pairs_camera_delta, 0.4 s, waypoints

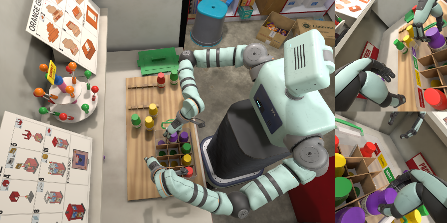R 26 108 1016, -2 44 90, -86 45 -25, 30, tips 13 17 104, 18 60 105, 3 60 105. L -52 231 883, -1 44 90, 62 71 -34, 40, tips 12 -13 105, 18 -65 106, 4 -66 105. Base. Camera 1109, 1 -44 -90

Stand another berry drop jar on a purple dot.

R: position x=+0 y=+17 z=+36 rotation rx=+0.0 ry=-0.1 rz=+0.1 grip=-15 thumb thumb_x=+0 thumb_y=+9 thumb_z=-2 index index_x=+0 index_y=-5 index_z=-1 middle middle_x=+0 middle_y=-4 middle_z=-1 | L: position x=+0 y=+0 z=+0 grip=+1 thumb thumb_x=+0 thumb_y=+1 thumb_z=+0 index index_x=+0 index_y=+0 index_z=+0 middle middle_x=+0 middle_y=+0 middle_z=+0
